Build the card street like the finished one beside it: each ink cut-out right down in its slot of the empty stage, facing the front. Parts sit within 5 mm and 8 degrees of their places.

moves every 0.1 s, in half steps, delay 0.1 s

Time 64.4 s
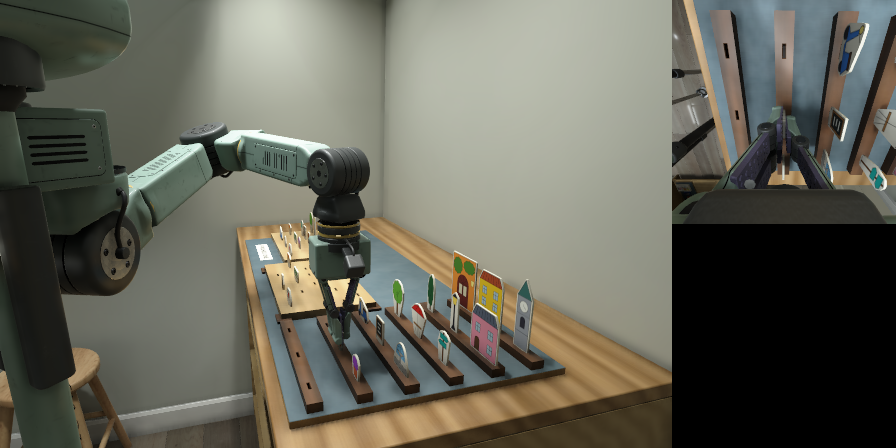C513 R502576401500600500596500527002e437510464

R494464533
R489472562
R485482587
R480490603
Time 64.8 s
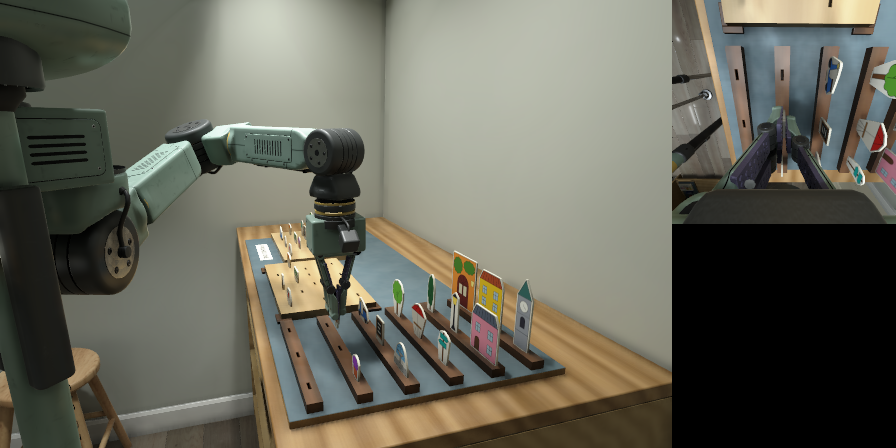C513 R500569410500600500596500527002e430509465

R479494609
R479496609
R479494609
R479494609
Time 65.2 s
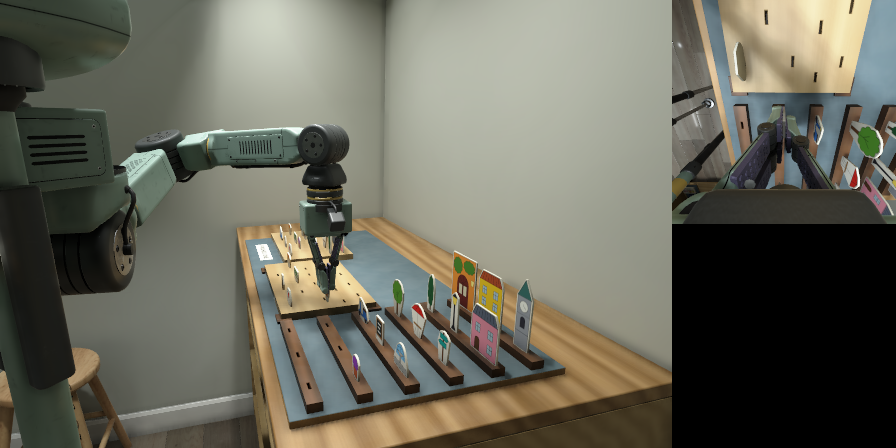C513 R496568433500600499596500527002e414514467

R480496608
R481496610
R481496606
R483502591
